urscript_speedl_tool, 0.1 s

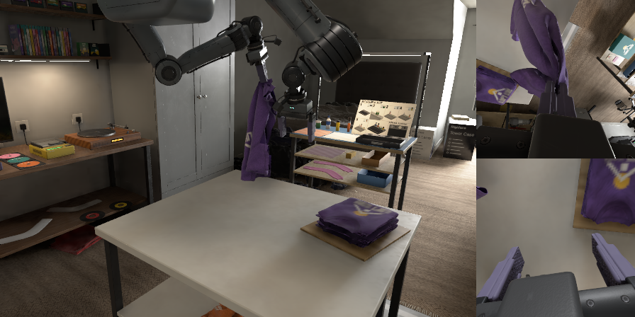R 201 244 1102, 14 96 23, 82 2 -58, 94. L 106 77 1400, 28 94 19, 35 -28 89, 5. Base. Camera 577, 0 29 96, 100 -1 0

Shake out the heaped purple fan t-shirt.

speedl(in_tool([-0.006, 0.004, 0.014, -0.07, -0.24, 0.20]), a=5) # right
rq_move(0) # right
speedl(in_tool([-0.003, 0.004, 0.030, 0.15, 0.05, -0.61]), a=5) # left
rq_move(255) # left
set_base([0.000, 0.000, 0.00])
